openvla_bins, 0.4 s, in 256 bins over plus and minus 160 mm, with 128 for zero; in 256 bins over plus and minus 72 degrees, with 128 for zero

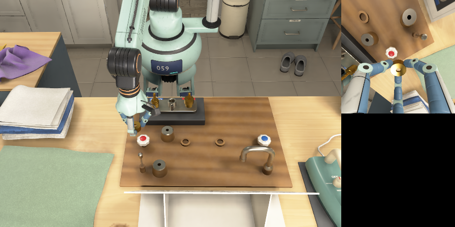R -111 39 987, 2 68 73, -91 32 -27, 29, tips 0 -22 146, 19 11 146, -20 12 146. Base. Camera 1738, -3 -68 -73

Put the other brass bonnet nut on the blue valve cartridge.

143 89 157 128 108 107 26 128 128 128 128 128 128 128 128 128 128 128 128
